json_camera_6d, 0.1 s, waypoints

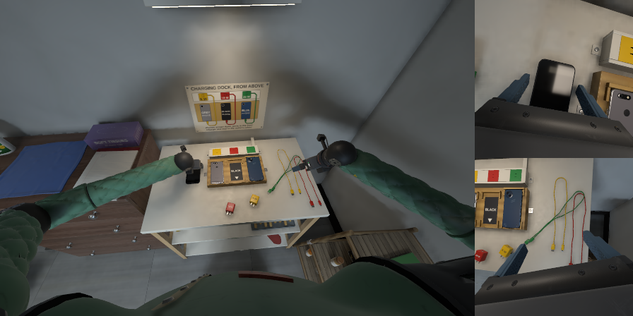R 307 33 768, -16 23 96, 94 -27 22, 110. L -252 53 979, -5 18 98, 100 -7 6, 92. Base. Head -6 50. Camera 1611, 0 -64 -77
{"right": {"position": [0.307, 0.033, 0.768], "rotation": [-0.313, -0.935, 0.167, 0.936, -0.273, 0.225], "gripper": 0.110}, "left": {"position": [-0.252, 0.053, 0.979], "rotation": [-0.082, -0.981, 0.174, 0.995, -0.071, 0.063], "gripper": 0.092}, "base": [0.000, 0.000, 0.000], "head": [-0.105, 0.872]}

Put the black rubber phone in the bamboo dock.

{"right": {"position": [0.307, 0.033, 0.767], "rotation": [-0.316, -0.936, 0.153, 0.934, -0.278, 0.226], "gripper": 0.110}, "left": {"position": [-0.253, 0.059, 0.985], "rotation": [-0.082, -0.979, 0.188, 0.996, -0.071, 0.062], "gripper": 0.092}, "base": [0.000, 0.000, 0.000], "head": [-0.100, 0.858]}
